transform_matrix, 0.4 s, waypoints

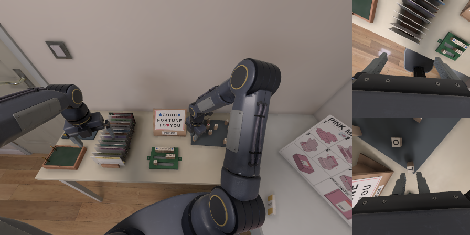R 448 -275 70, 0 0 -100, -95 -30 0, 25. L 444 165 275, 0 0 -100, 0 -100 0, 110. Base. Camera 46 -27 776, 61 -22 -76, -34 -94 0
right matrix: 0.301 -0.954 -0.004 0.448 -0.954 -0.301 0.004 -0.275 -0.005 0.002 -1.000 0.070; gripper: 0.025
left matrix: 1.000 0.000 -0.002 0.444 0.000 -1.000 0.001 0.165 -0.002 -0.001 -1.000 0.275; gripper: 0.110
base: 0.000 0.000 0.000

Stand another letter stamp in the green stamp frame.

right matrix: 0.354 -0.935 0.003 0.452 -0.935 -0.354 0.002 -0.290 -0.001 -0.004 -1.000 0.067
left matrix: 1.000 0.000 -0.001 0.445 0.000 -1.000 0.002 0.165 -0.001 -0.002 -1.000 0.276
